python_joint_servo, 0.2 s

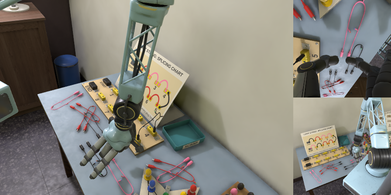R joints 47 58 8 128 25 2 127, 405 -234 60, -1 17 -98, -97 24 5, 18, tips 0 -21 158, 30 125 157, 0 20 160, -30 125 157. Torso joints 703. Base. Camera -15 -559 751, 70 36 -61, 52 -85 9
arm.servo_j([0.812, 1.007, 0.131, 2.228, 0.435, 0.036, 2.213])
arm.gripper.move(0.018)
arm.move_thumb(0.000, -0.021, 0.158)
arm.move_index(0.030, 0.125, 0.157)
arm.move_middle(0.000, 0.020, 0.160)
arm.move_ring(-0.030, 0.125, 0.157)
torso.move(0.703)
base.move(0.000, 0.000, 0.000)

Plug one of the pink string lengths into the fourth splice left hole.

arm.servo_j([0.810, 1.007, 0.130, 2.227, 0.436, 0.035, 2.213])
arm.move_thumb(0.000, -0.022, 0.158)
